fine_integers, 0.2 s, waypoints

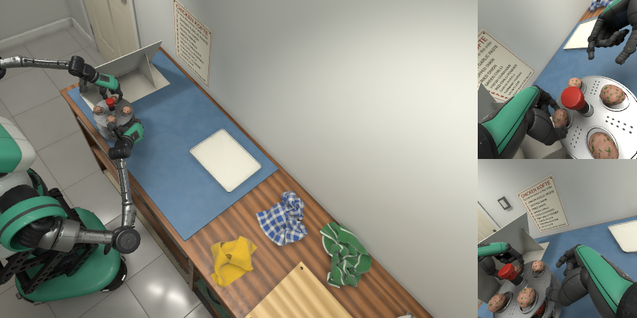R 538 35 175, 8 85 -52, 100 -9 0, 30, tips 15 16 124, 15 78 126, 6 43 74, -10 40 66, -21 39 59. L 565 201 162, 0 0 -100, -88 47 0, 20, tips 15 -21 124, 15 -70 126, 7 -43 69, -10 -41 61, -22 -40 56. Base. Camera 226 -820 1354, 42 31 -85, 74 -65 13
53773,3514,17491,-16846,-15398,-9435,2953,1521,1588,12426,1505,7757,12563,577,4324,7422,-977,4039,6611,-2106,3935,5947,56532,20139,16242,-16233,26891,-52,2042,1486,-2123,12425,1499,-6988,12554,673,-4341,6944,-1025,-4082,6137,-2158,-4010,5561,0,0,0

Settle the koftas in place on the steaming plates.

56003,3776,17229,-15056,-16545,-8517,3007,1541,1596,12427,1499,7753,12561,571,4327,7435,-980,4054,6577,-2080,3939,5958,56459,20085,16333,-16173,26882,-89,590,1496,-2441,12457,1534,-6622,12572,667,-4341,6934,-1042,-4103,6125,-2119,-4005,5545,-30,57,-1
